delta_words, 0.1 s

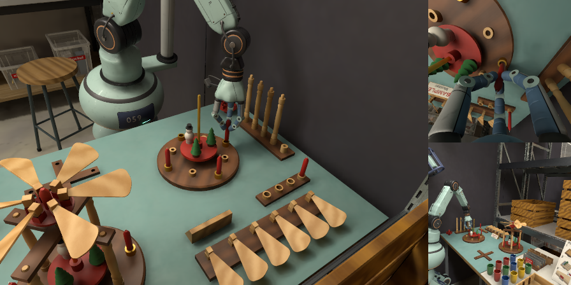R 64 535 766, -2 99 -15, 94 8 34, 9, tips 0 -12 146, 12 6 146, -11 6 147. Base. Camera 1432, 2 62 78, 100 -4 0

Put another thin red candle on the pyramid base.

R left 2 down 5 tipaway 0 close 9t500508496i490495494m510493494 B500500500
